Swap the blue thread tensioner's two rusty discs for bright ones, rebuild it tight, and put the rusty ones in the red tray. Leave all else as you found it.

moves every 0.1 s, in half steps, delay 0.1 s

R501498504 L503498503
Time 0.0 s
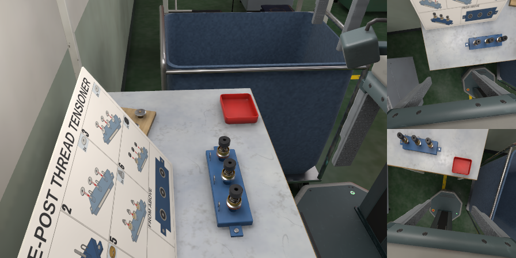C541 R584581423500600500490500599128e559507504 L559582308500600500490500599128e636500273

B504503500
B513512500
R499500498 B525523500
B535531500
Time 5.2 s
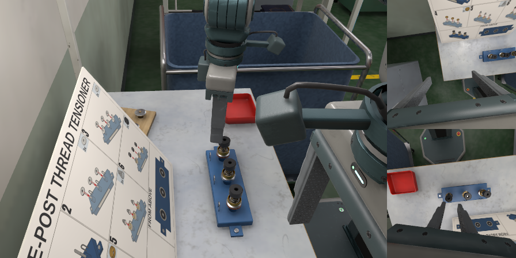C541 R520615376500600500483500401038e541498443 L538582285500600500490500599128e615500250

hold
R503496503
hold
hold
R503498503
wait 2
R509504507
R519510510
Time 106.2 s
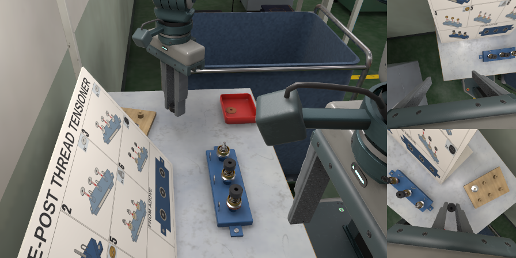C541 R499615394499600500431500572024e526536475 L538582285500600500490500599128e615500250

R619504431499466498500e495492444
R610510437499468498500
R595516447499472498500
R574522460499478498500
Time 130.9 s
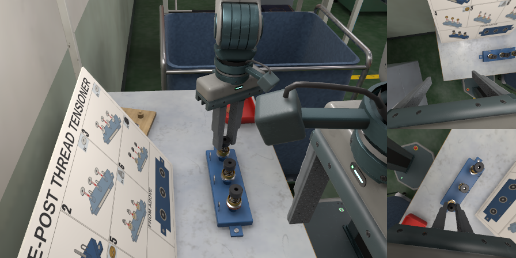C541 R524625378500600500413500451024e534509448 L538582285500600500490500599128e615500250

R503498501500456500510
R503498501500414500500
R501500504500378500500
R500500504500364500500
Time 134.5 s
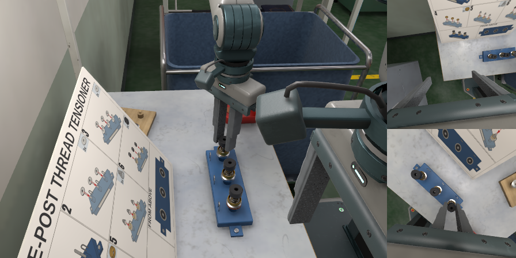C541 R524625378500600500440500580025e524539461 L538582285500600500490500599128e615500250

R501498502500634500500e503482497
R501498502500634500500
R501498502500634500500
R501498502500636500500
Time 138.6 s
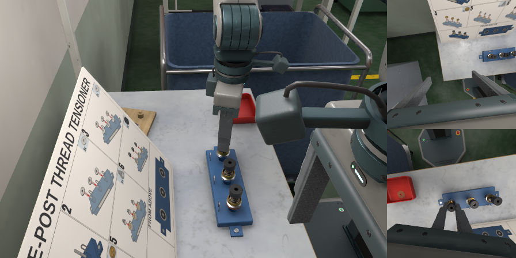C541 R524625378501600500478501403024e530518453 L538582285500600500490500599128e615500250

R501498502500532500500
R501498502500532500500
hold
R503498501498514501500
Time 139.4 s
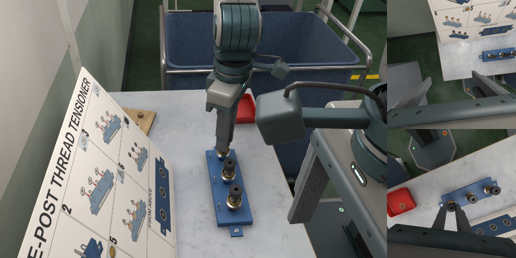C541 R524625378501600500457500410024e531516452 L538582285500600500490500599128e615500250

R503498501500500500514
hold
hold
hold
R501486504
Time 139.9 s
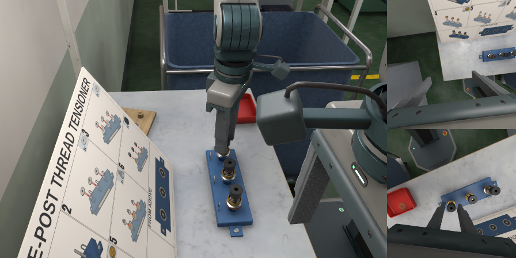C541 R525625378501600500457500410038e531516452 L538582285500600500490500599128e615500250

R501464504
R504444488
R507434458
R511442425
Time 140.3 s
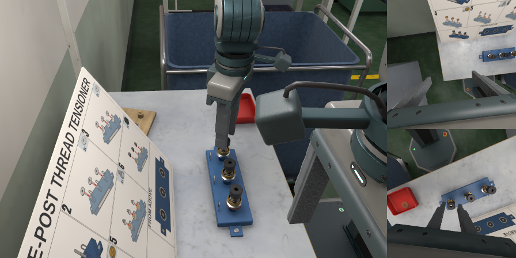C541 R525620377500600500457500410038e532514453 L538582285500600500490500599128e615500250

R513456398
R514476383
R517492379
R514506389
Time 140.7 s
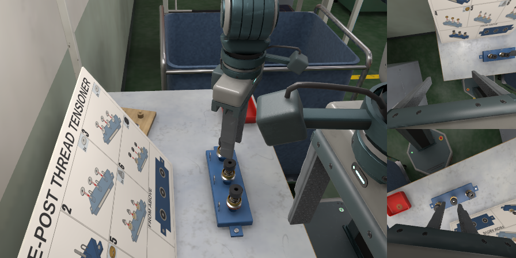C541 R526613361501600500457501410038e533512441 L538582285500600500490500599128e615500250

R514514404
R511522429
R507528458
R505524481
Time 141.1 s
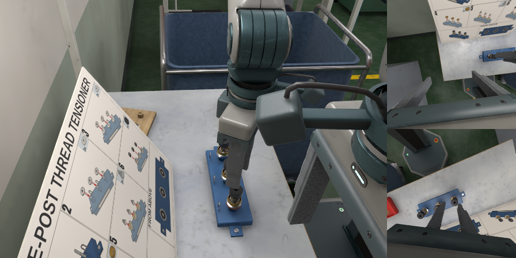C541 R527616346501600501457501410038e535517426 L538582285500600500490500599128e615500250

hold
R502506499
hold
hold
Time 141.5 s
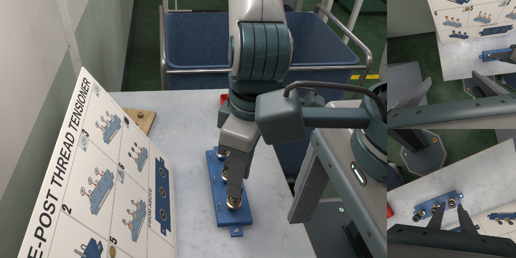C541 R528618344501600500457501410038e535519423 L538582285500600500490500599128e615500250

hold
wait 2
R501512502
R501524502
R501534502
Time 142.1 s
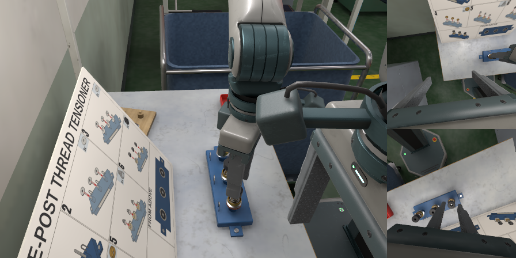C541 R527619344501600500457500410038e535519423 L538582285500600500490500599128e615500250

R501532502
R501524502
hold
hold
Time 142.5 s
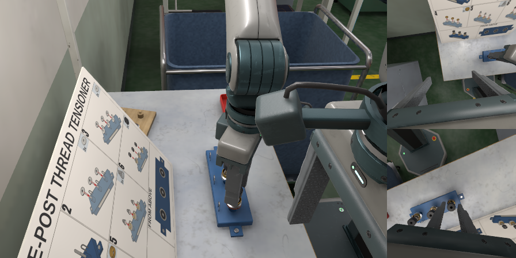C541 R527625344501600500457500410038e534522422 L538582285500600500490500599128e615500250

hold
R503498503
hold
R503498503500500500462
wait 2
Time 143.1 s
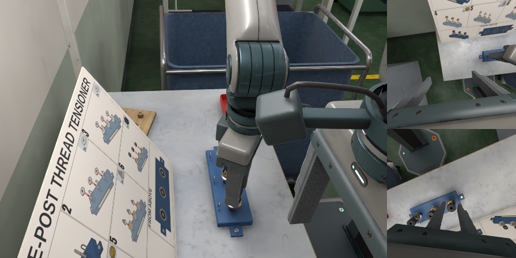C541 R527625344501600500457500410030e534523422 L538582285500600500490500599128e615500250

hold
R501498502500476500500
R501498502500434500500e493518503
R501498502500394500500
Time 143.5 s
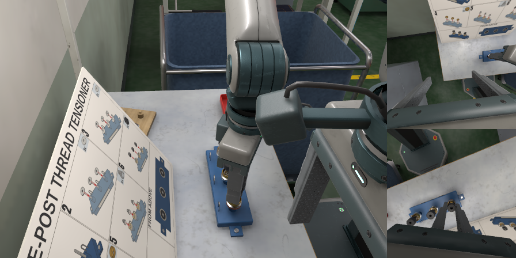C541 R527625344501600500462500408025e534523422 L538582285500600500490500599128e615500250

R501498502500370500500
R501498502500360500500
R501498502500358500500
R501498502499356498500
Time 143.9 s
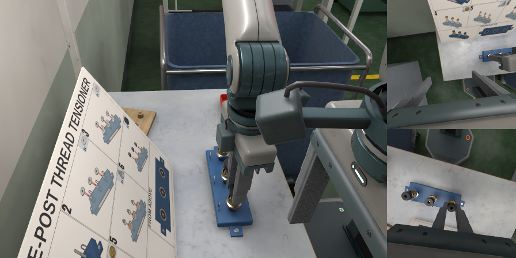C541 R527625344500600501530501405025e532527424 L538582285500600500490500599128e615499250

R501496502499356498500
R501496502500356500500
R501496502500356500500e492528507
R501496502500356500500
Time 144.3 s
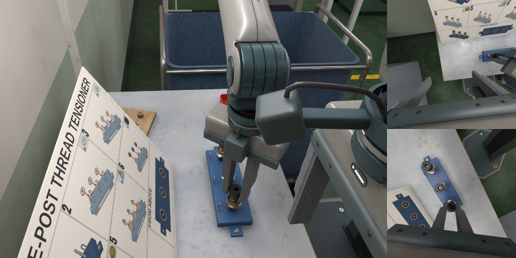C541 R527625344500600501589501454025e530533425 L538582285500600500490500599128e615500250

R501496502500356500500
R501496502499356498500
R503496501499356498500
R503496501499356498500
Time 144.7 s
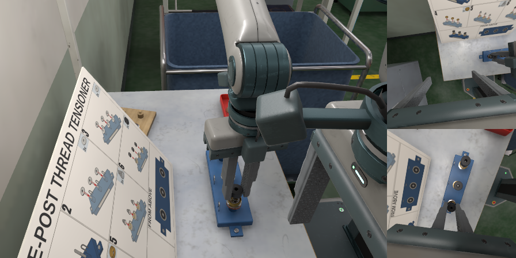C541 R527625344499600501595500531025e529537427 L538582285500600500490500599128e615500250

R503496501500356500500e495522504
R503496501500356500500
R503496501500356500500
R503496501500356500500
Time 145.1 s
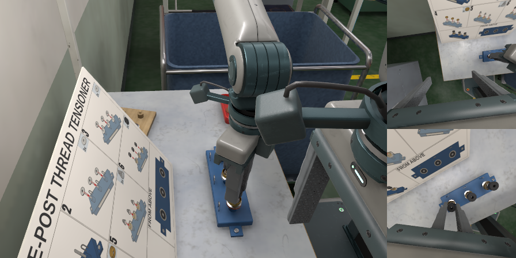C541 R527625344499600500544500590025e528540428 L538582285500600500490500599128e615500250

R503496501500356500500
R503496501500356500500
R503496501500356500500e498514501
R503496501500356500500
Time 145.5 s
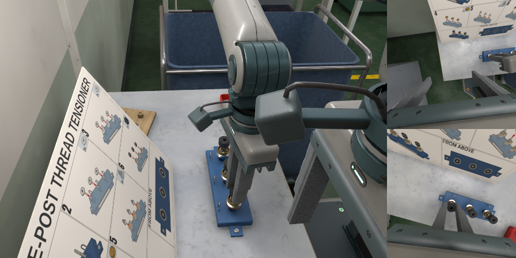C541 R527625344499600500467500594025e527544429 L538582285500600500490500599128e615500250

R503496501500356500500
R503496501500378500500
R503496501500422500500
R503496501500462500500
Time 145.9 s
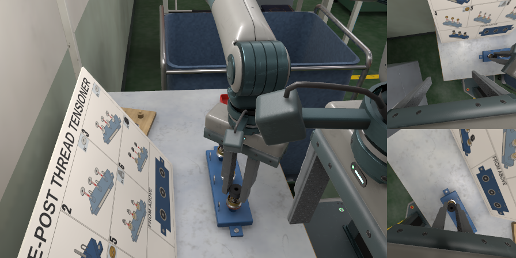C541 R527625344500600499412500547025e527546429 L538582285500600500490500599128e615500250

hold
hold
hold
R501496502500546500510
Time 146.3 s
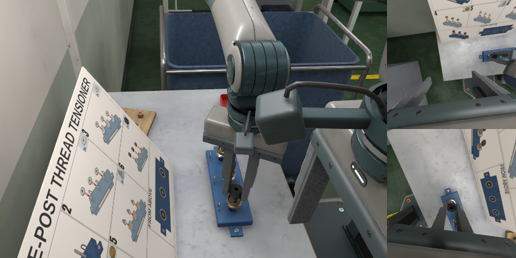C541 R527625344500600499408500538025e526546429 L538582285500600500490500599128e615500250

R501496502500592500500
R501496502500630500500
R501498504500644500500e504482494
R501500504500650500500
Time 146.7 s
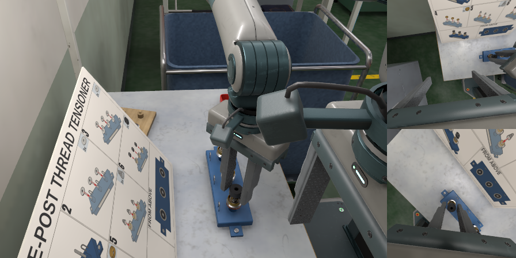C541 R527624344499600499435500576035e527545429 L539582285500600500490500599128e615500250

R501498504500652500500
R503498503500652500500
R501498502500652500500
R503498503500650500500
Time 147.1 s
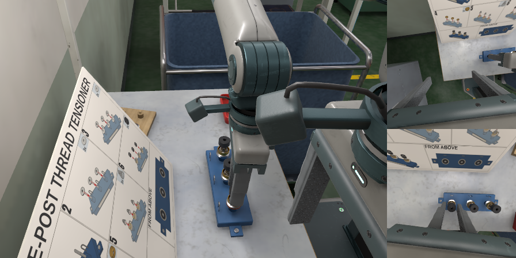C541 R527624344499600500513500599035e527542428 L538582285500600500490500599128e615500250

R503498503500650500500e505484491
R503498503500650500500
R503498501498652501500
R503498501498652501500e507476491
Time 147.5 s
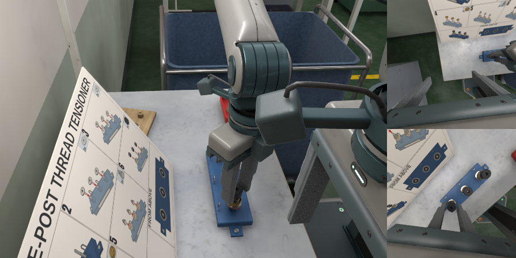C541 R527625344500600501582500557035e528539427 L538582285500600500490500599128e615500250

R501498504500652500500
R501496502500652500500
R501498504500652500500
R503498501500650500500
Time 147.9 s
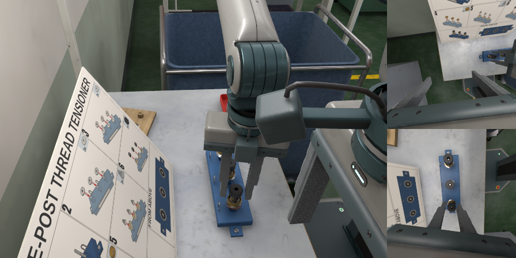C541 R527625344500600501597500477035e529535426 L538582285500600500490500599128e615500250

R501498504500650500500
R503496501500650500500e513468489
R501498502501652502500
R503496501501652502500
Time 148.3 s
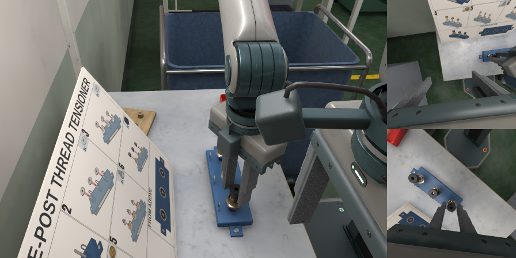C541 R527625344501600501549500413035e530531425 L538582285500600500490500599128e615500250

R503498501500652500500
R501498502500652500500
R501498502500650500500
R501498504500650500500
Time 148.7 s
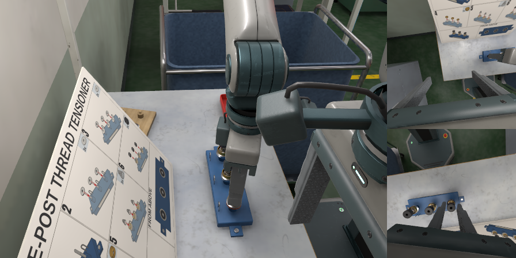C541 R527625344501600500468500405035e533525423 L538582285500600500490500599128e615500250

R503498503500644500500
R503498503500606500500
hold
R501498502500524500500
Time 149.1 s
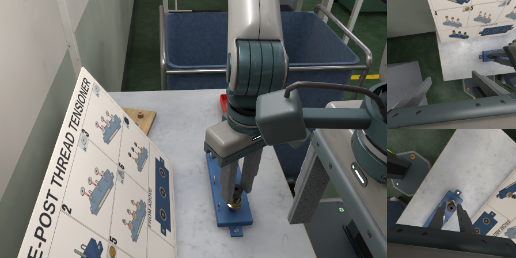C541 R527625344501600499413500450035e536518420 L538582285500600500490500599128e615500250

hold
hold
hold
R503496503500454500465
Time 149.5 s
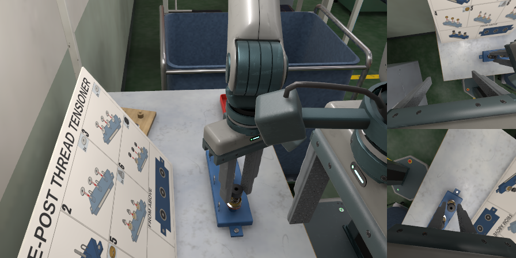C541 R527625344501600499411501455035e537518420 L538582285500600500490500599128e615500250

R503496503500406500500
R501498504500370500500
R501498502498356501500e479542513
R501498502498350501500
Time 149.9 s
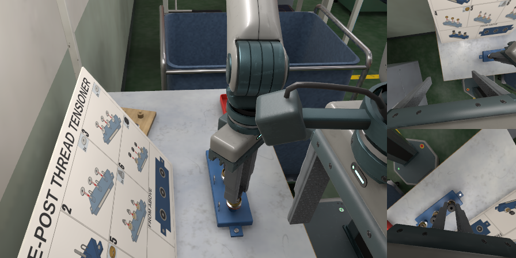C541 R528625344501600500441501419024e535521421 L538582285500600500490500599128e615500250

R501498502498348501500
R501498502500348500500
R501498502500350500500
R501498502498350501500
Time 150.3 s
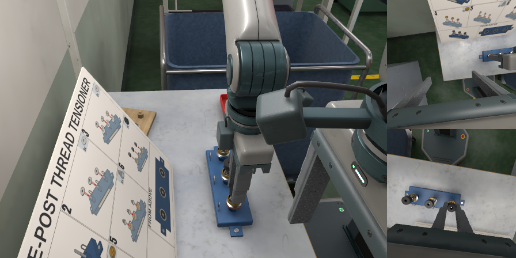C541 R528624344501600501521501402024e532527424 L538582285500600500490500599128e615500250

R500498500498350501500
R500498500500348500500
R500498500500348500500
R500498500499348498500e491530506
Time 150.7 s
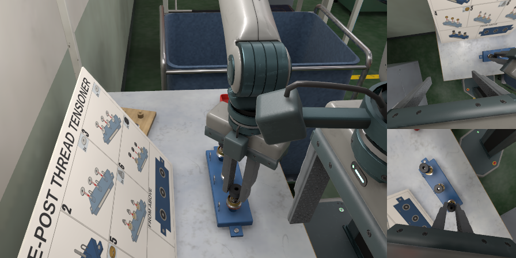C541 R527624344500600501586501449024e530533425 L538582285500600500490500599128e615500250

R500498500499348498500
R500498500499348498500
R502498499499348498500
R502498499499350498500
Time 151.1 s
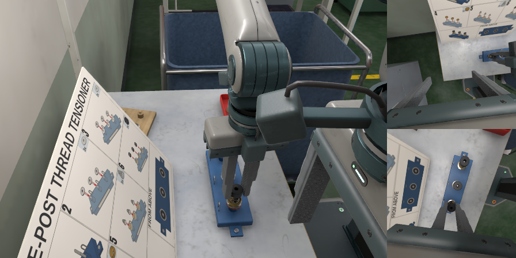C541 R527624344499600501595500530024e529537426 L538582285500600500490500599128e615499250

R502498499499350498500
R502498499499350498500
R502498499499348498500e497518503
R503498501500348500500
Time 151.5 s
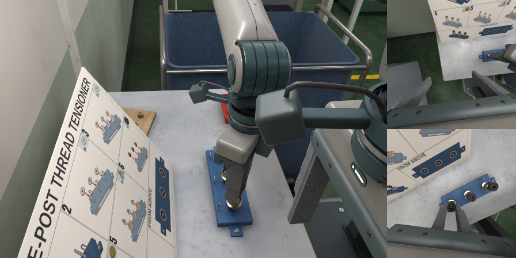C541 R527624344499600501542500591024e528541428 L538582285500600500490500599128e615499250

R503498501500348500500
R503498501500348500500
R503498501500348500500
R503498501500348500500
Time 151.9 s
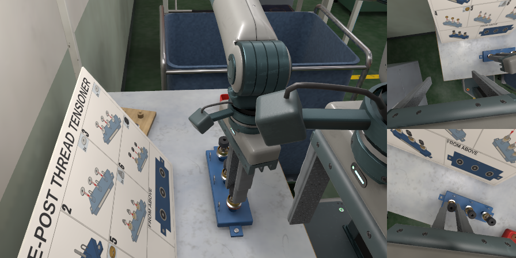C541 R527624344499600500461500592024e527543428 L538582285500600500490500599128e615500250

R503498501500356500500
R503498501500396500500
R503498501500440500500
hold
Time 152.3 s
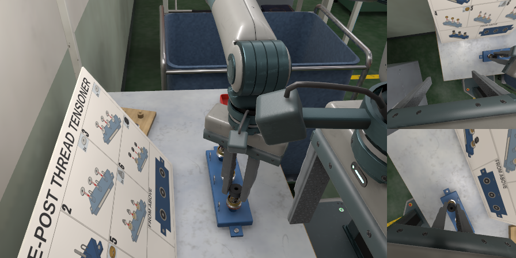C541 R527624344500600500410500544024e527546429 L538582285500600500490500599128e615500250

hold
hold
hold
R501498504500546500510
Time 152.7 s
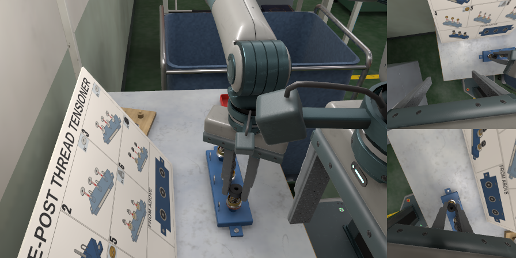C541 R527624344500600500407500538024e527547429 L538582285500600500490500599128e615500250

R501498504500592500500
R501498504500630500500e503484497
R501496502500646500500
R501496502500650500500
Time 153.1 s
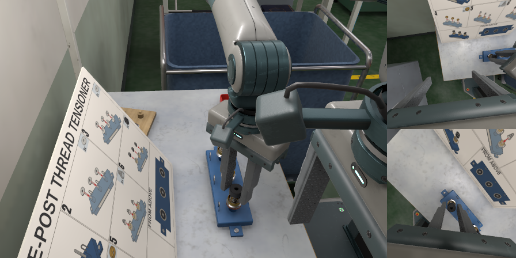C541 R527624344499600500435500576034e527546429 L538582285500600500490500599128e615500250

R503498501498652501500
R503498503498652501500
R503498503500652500500
R501498504500650500500e505482491
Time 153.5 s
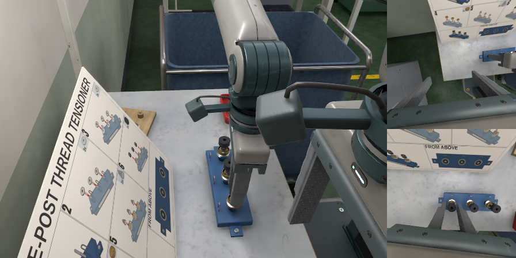C541 R527624344499600500513500599034e527543428 L538582285500600500490500599128e615499250

R501498502500650500500
R503498501500650500500
R503498501498652501500
R503496503498652501500
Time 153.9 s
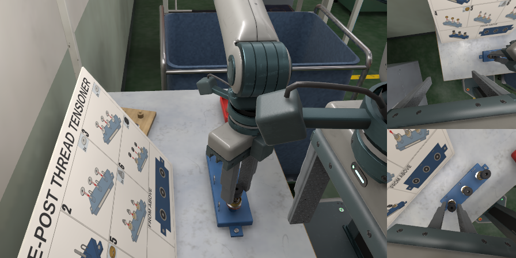C541 R527624344500600501582500557034e528540427 L538582285500600500490500599128e615499250

R501498504498652501500e507476491
R503498503500652500500
R503498501500652500500
R503498501500650500500
